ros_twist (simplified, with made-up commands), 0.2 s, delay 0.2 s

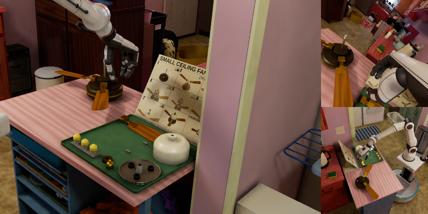R 577 -326 193, 0 -2 -100, 96 -29 1, 42, tips 22 35 176, 34 98 178, 9 98 178, -14 57 94, -30 55 84. Base. Camera -764 -1047 765, 84 33 -42, 39 -92 6

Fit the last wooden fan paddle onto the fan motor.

twist: {linear: {x: -0.048, y: -0.066, z: -0.203}, angular: {x: 0.11, y: -0.07, z: -0.11}}
gripper: {position: 0.041}
thumb: {thumb_x: 0.000, thumb_y: 0.000, thumb_z: 0.000}
index: {index_x: 0.000, index_y: 0.000, index_z: 0.000}
middle: {middle_x: 0.000, middle_y: 0.000, middle_z: 0.000}
ring: {ring_x: 0.000, ring_y: 0.000, ring_z: 0.000}
little: {little_x: 0.000, little_y: 0.000, little_z: 0.000}
cmd_vel: {linear: {x: 0.000, y: 0.000}, angular: {z: 0.00}}
